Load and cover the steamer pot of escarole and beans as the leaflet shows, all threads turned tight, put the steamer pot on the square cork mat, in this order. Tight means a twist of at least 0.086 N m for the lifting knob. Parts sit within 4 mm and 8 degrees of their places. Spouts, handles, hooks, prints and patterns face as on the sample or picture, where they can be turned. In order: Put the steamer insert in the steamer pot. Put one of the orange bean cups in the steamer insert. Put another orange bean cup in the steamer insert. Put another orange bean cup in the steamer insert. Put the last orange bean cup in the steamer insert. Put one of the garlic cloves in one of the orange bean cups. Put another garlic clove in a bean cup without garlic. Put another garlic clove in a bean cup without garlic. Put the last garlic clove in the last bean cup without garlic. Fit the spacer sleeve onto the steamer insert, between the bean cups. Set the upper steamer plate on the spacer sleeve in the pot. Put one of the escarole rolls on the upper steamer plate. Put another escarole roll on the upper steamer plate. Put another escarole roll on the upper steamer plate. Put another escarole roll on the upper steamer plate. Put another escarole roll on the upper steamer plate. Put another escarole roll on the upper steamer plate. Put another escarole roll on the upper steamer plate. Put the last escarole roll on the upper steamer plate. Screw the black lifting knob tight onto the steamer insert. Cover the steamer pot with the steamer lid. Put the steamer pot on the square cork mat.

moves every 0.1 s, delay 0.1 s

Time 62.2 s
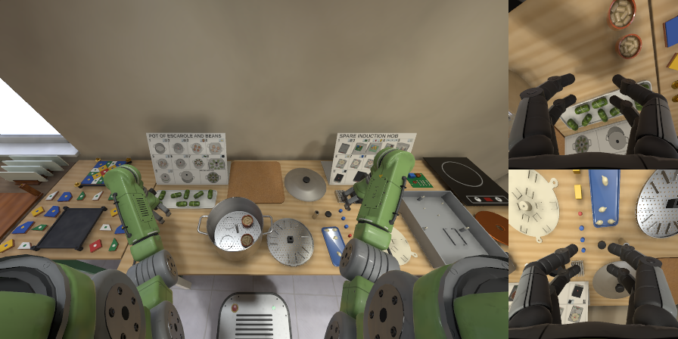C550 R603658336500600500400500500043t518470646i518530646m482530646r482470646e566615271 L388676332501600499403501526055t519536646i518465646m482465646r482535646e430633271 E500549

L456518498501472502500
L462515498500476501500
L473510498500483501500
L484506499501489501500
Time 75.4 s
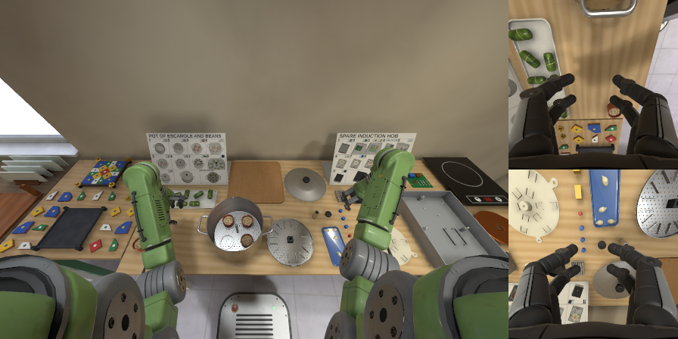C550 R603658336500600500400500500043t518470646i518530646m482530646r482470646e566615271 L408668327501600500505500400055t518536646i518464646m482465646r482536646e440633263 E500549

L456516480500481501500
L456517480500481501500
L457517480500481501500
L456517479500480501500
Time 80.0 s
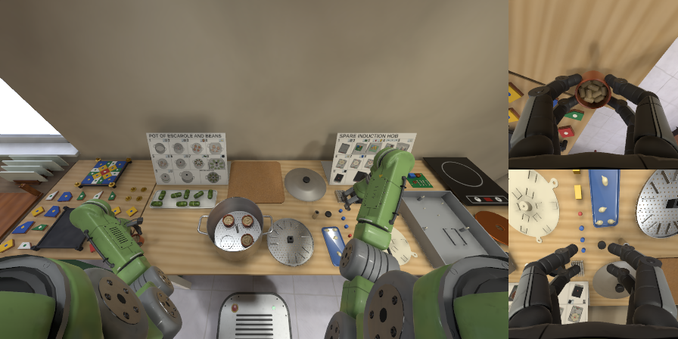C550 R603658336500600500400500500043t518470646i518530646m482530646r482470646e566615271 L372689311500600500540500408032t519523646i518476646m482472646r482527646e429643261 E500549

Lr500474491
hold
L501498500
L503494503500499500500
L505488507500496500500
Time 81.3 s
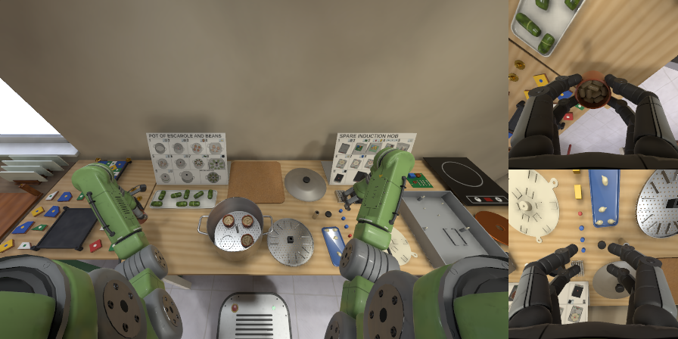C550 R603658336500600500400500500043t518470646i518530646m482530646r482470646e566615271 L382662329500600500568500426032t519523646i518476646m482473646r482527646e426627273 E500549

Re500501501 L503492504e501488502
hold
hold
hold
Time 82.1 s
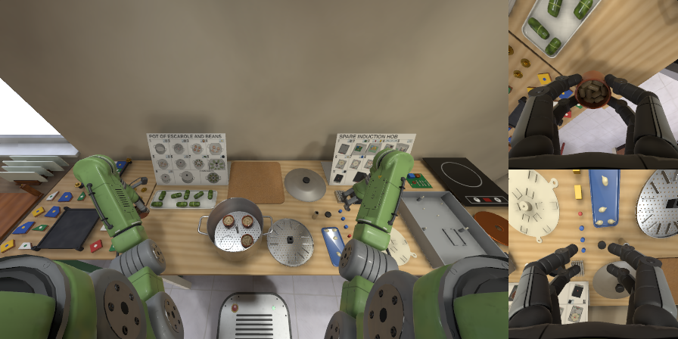C550 R604658336501600500400501500043t518470646i518530646m482530646r482470646e568616271 L384661331500600500570499429032t519523646i518476646m482473646r482527646e429625273 E500549

B494468500
B492459500
B490453500
Lt499484495i501525491m501525492r501474491 B489447500
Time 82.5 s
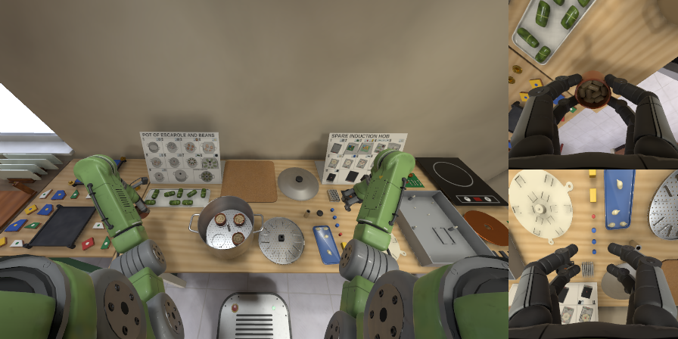C550 R604658336500600500400500500043t518470646i518530646m482530646r482470646e570616270 L384661331500600500570500429032t519523646i518476646m482473646r482527646e431625273 E500549

Li501525491m501525492r501474491 B488443500
Li501525491m501525491r501474491 B487440500
Lt499484494i501525491m501526491r501474491 B487439499
Li501525491m501526491r501474491 B488439499
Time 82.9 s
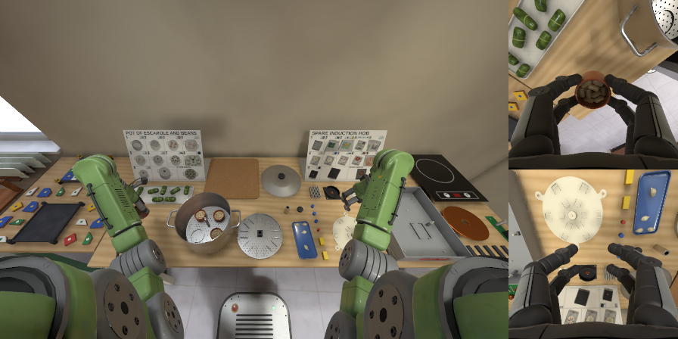C550 R603658336500600500400500500043t518470646i518530646m482530646r482470646e566616271 L383661331500600500570500429032t519523646i518476646m482472646r482527646e427625274 E500549

L501498499i501525491m501525491r501474491 B488440500
Li501525491m501525491r501474491 B488442500
Li501525491m501526491r501474491 B489447500
Li501525491m501526491r501474491 B490453500
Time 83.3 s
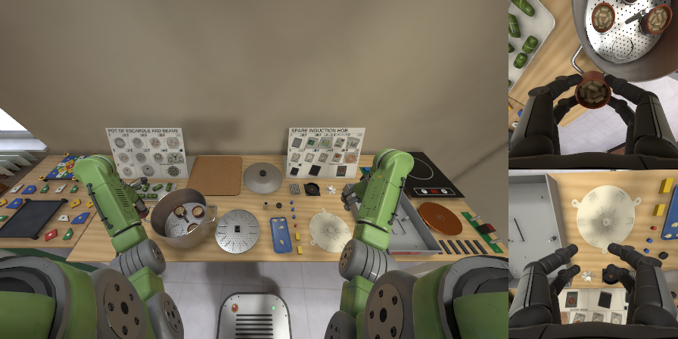C550 R602659336500600500400500500043t518470646i518530646m482530646r482470646e565616271 L383660332500600500570500429032t519523646i518476646m482472646r482527646e425625274 E500549

Li501525491m501526491r501474491 B491460500
Li501525491m501525491r501474491 B493468500
Li501525491m502525491r501474491 B495476500
Li501525491m502526491r502474491 B497485500
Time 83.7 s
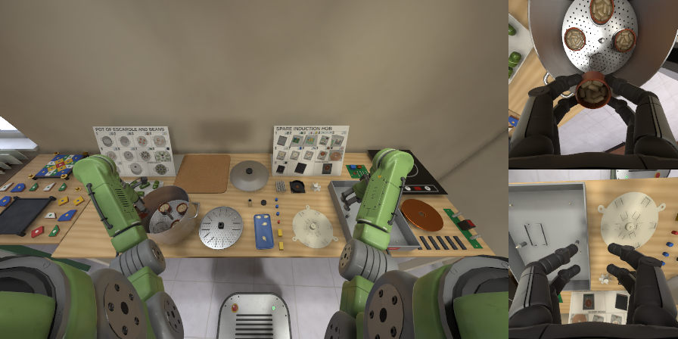C550 R602659336500600500400500500043t518470646i518530646m482530646r482470646e564616272 L382660332500600500570500429032t519523646i518476646m482472646r482527646e425625274 E500549

Li502525491m502526491r502474491
Li502525491m502526491r502474491
Li502525491m502525491r502474491
Li502525491m502525491r502474491
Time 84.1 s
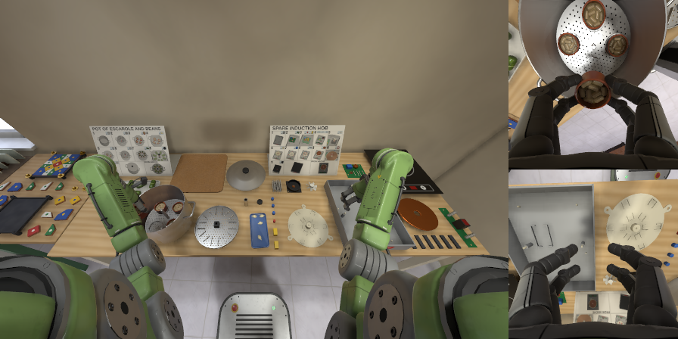C550 R602659336500600500400500500043t518470646i518530646m482530646r482470646e565616271 L383660332500600500570500429032t519523646i518476646m482472646r482527646e426625274 E500549

Li502525491m502526491r502474491
Li502525491m502526491r502474491
Li502525491m502526491r502474491
Li502525491m502525491r502474491
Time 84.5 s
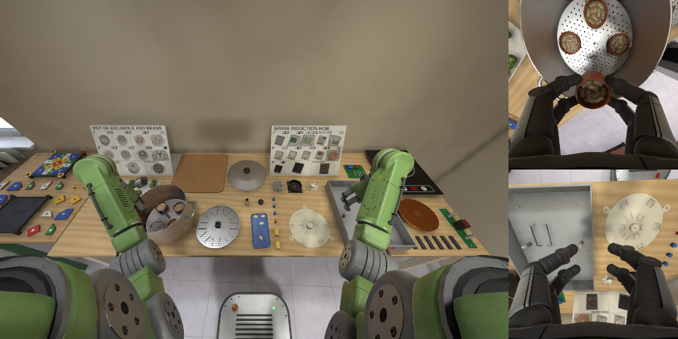C550 R603658336500600500400500500043t518470646i518530646m482530646r482470646e566616271 L383660331500600500570500429032t519523646i518476646m482472646r482527646e427625274 E500549

Li502525491m502525491r502474491
Li502525491m502526491r502474491
L499500499i502525491m502526491r502474491
L500504498i502525491m502526491r502474491
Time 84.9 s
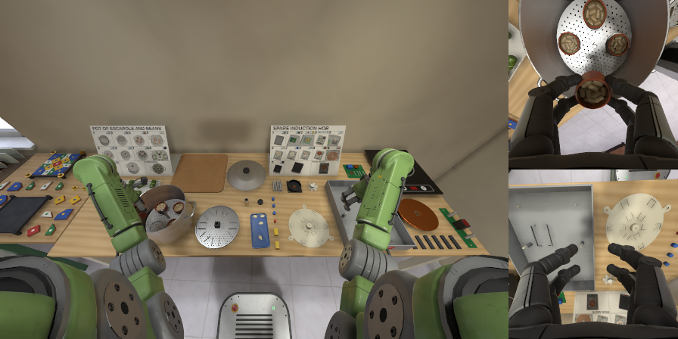C550 R603658336500600500400500500043t518470646i518530646m482530646r482470646e566616271 L383661331500600500570500429032t519523646i518476646m482472646r482527646e427625274 E500549

L501510498i502525491m502525491r502474491
L501521499i502525491m502525491r502474491e503510497
L501530499i502525491m502526491r502474491e504510494
L501539499i502525491m502526491r502474491
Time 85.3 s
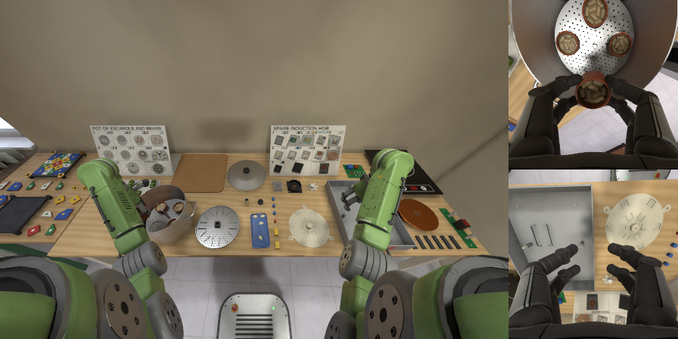C550 R603658336500600500400500500043t518470646i518530646m482530646r482470646e566616271 L383668331500600499570500429032t519523646i518476646m482472646r482527646e428628273 E500549

L501543499i502525491m502526491r502474491
L500540499i502525491m502525491r502474491
L501533499501499500500i502525491m502525491r502474491
L501522499i502525491m502526491r502474491
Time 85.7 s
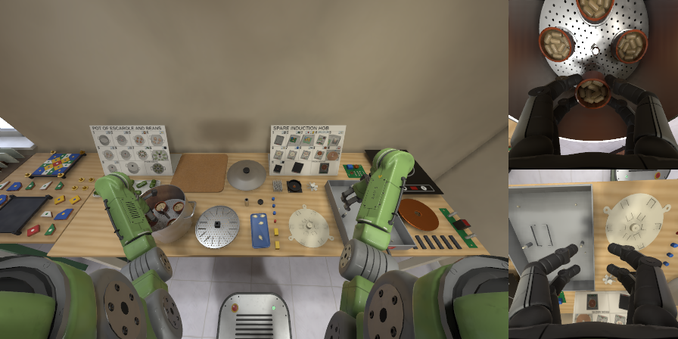C550 R603658336500600500400500500043t518470646i518530646m482530646r482470646e566616271 L383685331500600499570499429032t519523646i518476646m482472646r482527646e429635271 E500549

L501513498i502525491m502526491r502474491
Li502525491m502526491r502474491
L500500499i502525491m502525491r502474491
Li502525491m502525491r502474491
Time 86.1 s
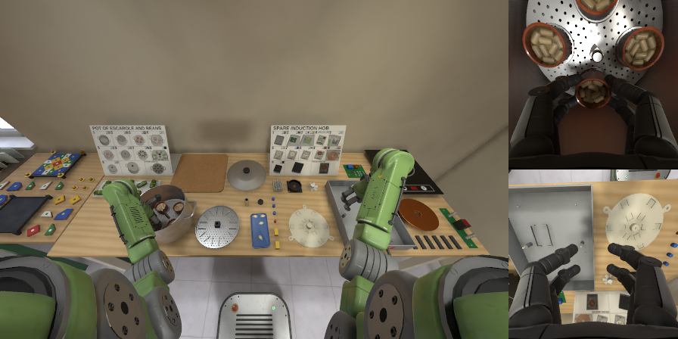C550 R603658336500600500400500500043t518470646i518530646m482530646r482470646e566616271 L383690331500600500571500429032t519523646i518476646m482472646r482527646e429637270 E500549

Li502525491m502525491r502474491
L500500499i502525491m502526491r502474491
L499502497i502525491m502526491r502474491
L499503496i502525491m502525491r502474491
L499505496500501500500i502525491m502525491r502474491
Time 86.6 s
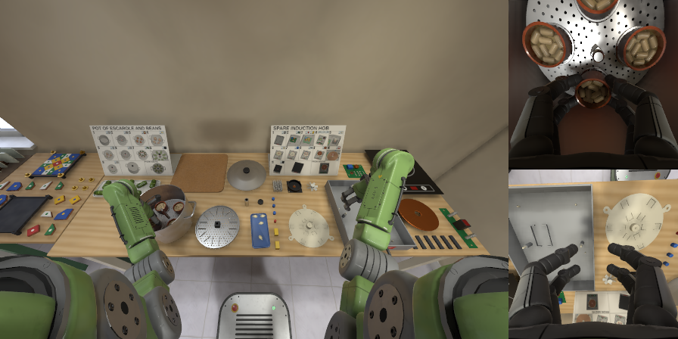C550 R603658336500600500400500500043t518470646i518530646m482530646r482470646e566616271 L383692331500600500571500429032t519523646i518476646m482472646r482527646e430637270 E500549

L500506497i502525491m502525491r502474491
L500506499i502525491m502526491r502474491
L500505500t499489496i501518494m501518495r501481495
Lt500497499i500505499m500505499r500494499
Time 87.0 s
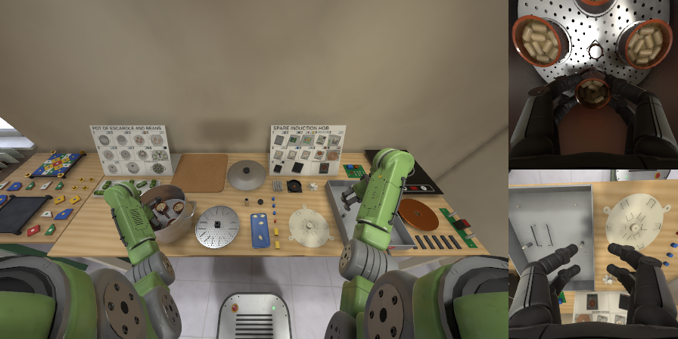C550 R603658336500600500400500500043t518470646i518530646m482530646r482470646e566616271 L383694331500600500570500429032t519523646i518476646m482473646r482527646e429638270 E500549

Lt500501500i500499500m500499500r500501500
Lt500501500m500499500r500501500
Lt500501500i500498500m500498500r500501500
Lt500502500i500498500m500498500r500502500
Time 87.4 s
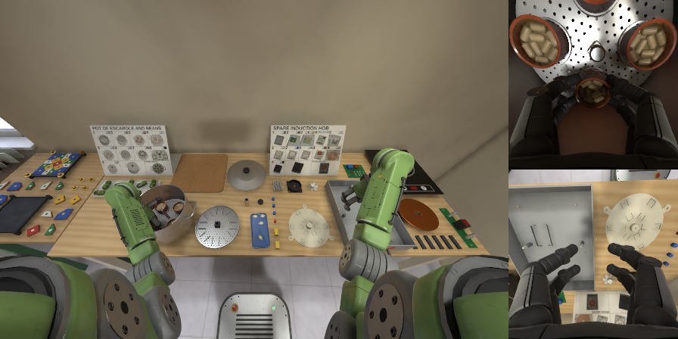C550 R603658336500600500400500500043t518470646i518530646m482530646r482470646e566616271 L383695331500600500570500429037t519526646i518473646m482470646r482529646e430638270 E500549

Lt500507500i500493500m500494500r500506500
Lt500509500i500492500m500493500r500507500
Lt500506500i500494500m500496500r500505500
Lm500500501r500501500
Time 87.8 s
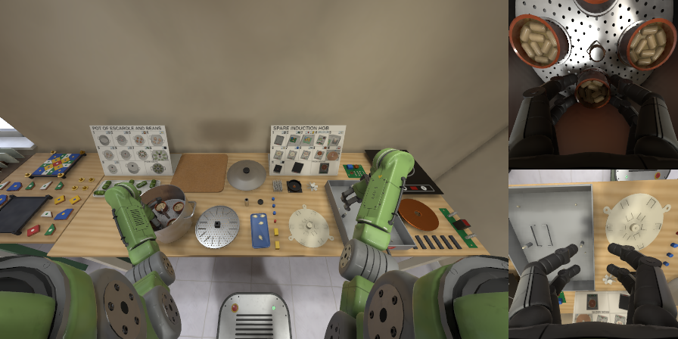C550 R603658336500600500400500500043t518470646i518530646m482530646r482470646e566616271 L383695331500600500570500429052t519534646i518466646m482464646r482535646e430638270 E500549

L500498499m500502500
L500494499
L500490498
L500487499
L500487499
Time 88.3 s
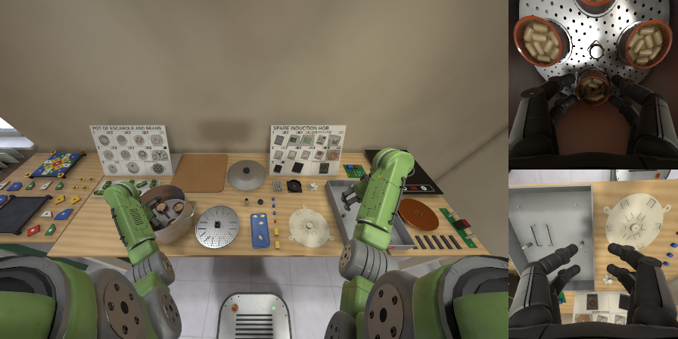C550 R603658336500600500400500500043t518470646i518530646m482530646r482470646e566616271 L383691330500600500570500429052t519534646i518466646m482466646r482534646e429637270 E500549

L501492499
hold
hold
L500498499
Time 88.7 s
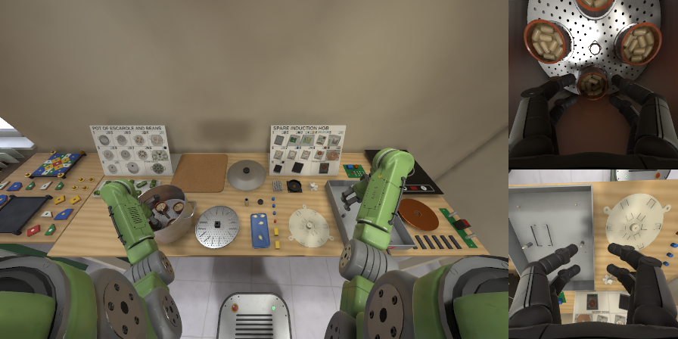C550 R603658336500600500400500500043t518470646i518530646m482530646r482470646e566616271 L383689330500600500570500429052t519534646i518466646m482466646r482534646e429637270 E500549

L500493499
L500485499
L502471500
L504459502
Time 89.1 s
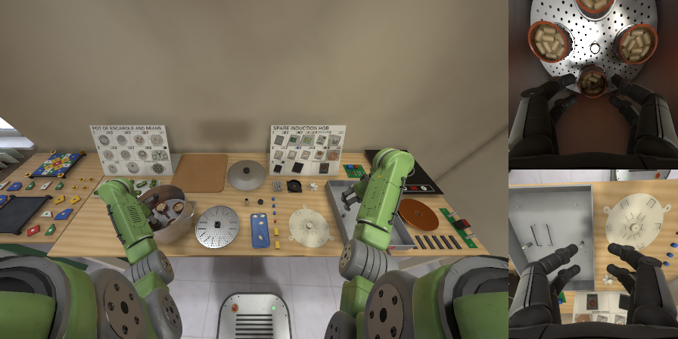C550 R603658336500600500400500500043t518470646i518530646m482530646r482470646e566616271 L383682331500600500570500429052t519534646i518466646m482466646r482534646e429635270 E500549

L503453502
L501455500500500500500
L500466499
L500479499
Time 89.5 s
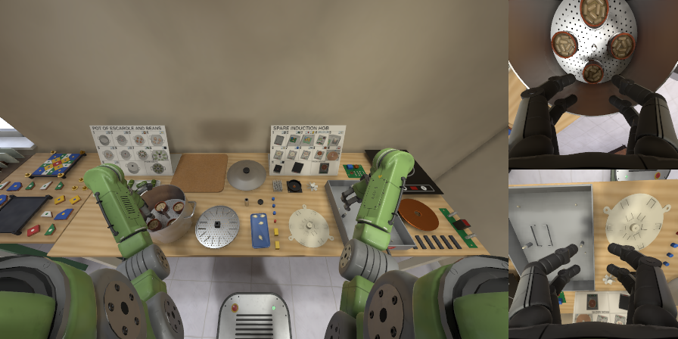C550 R603658336500600500400500500043t518470646i518530646m482530646r482470646e566616271 L384666331499600501570501429052t519534646i518466646m482466646r482534646e428627272 E500549

L500490499
hold
L500499499
hold
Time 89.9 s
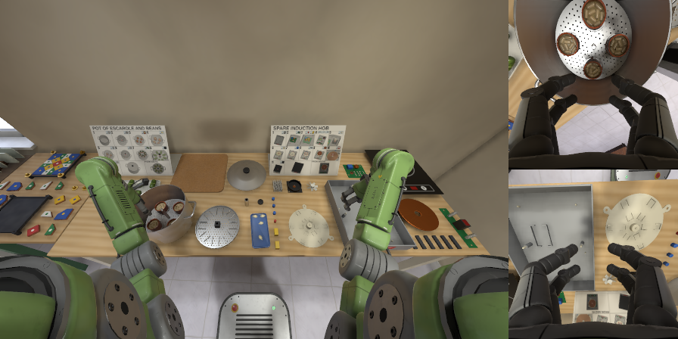C550 R603658336500600500400500500043t518470646i518530646m482530646r482470646e566616271 L384662331500600500570500429052t519534646i518466646m482466646r482534646e428625273 E500549

Re500501501 Le501493499
Lt500506502i500494502m500494502r500505502
Lt500518504i500481503m500481503r500518503
Lt500531503i500469502m500468502r500531502
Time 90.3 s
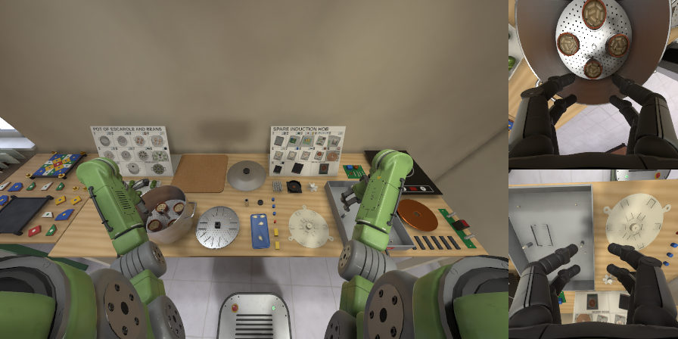C550 R603660336500600500400500500043t518470646i518530646m482530646r482470646e566617271 L384663331500600500570500429074t519545649i518455649m482456649r482544649e428624273 E500549

Lt500533499i500467499m500466499r500534499
Li500476497m500476497r500524497
Lt500512497
hold
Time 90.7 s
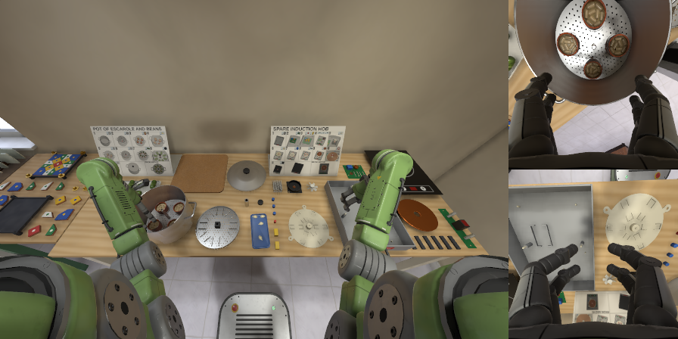C550 R603659336500600500400500500043t518470646i518530646m482530646r482470646e566617271 L384663331500600500570500429126t519573647i518427647m482427647r482572647e428624272 E500549

hold
L506500499500501500500t500495500i500502500m500502500r500498500
L514500500500502500500t500487500i500508500m500508500r500492500
L527500500500505500500i500512500m500511500r500489500
